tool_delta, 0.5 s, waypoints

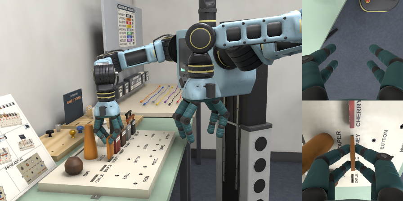R -155 333 1041, 2 100 0, 98 -2 -20, 1, tips 19 -9 130, 19 9 131, -19 9 130, -19 -8 130. L 111 225 723, 0 100 0, 92 0 39, 60, tips 18 38 131, 19 -38 131, -19 -38 131, -19 38 131. Base. Camera 1238, -1 19 98, 100 4 0

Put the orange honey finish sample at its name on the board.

R501499502500500500499t500522488i500465475m500466476r499534475 L500500500500500499500t501501500i500499500m500500500r500500500 B500499500
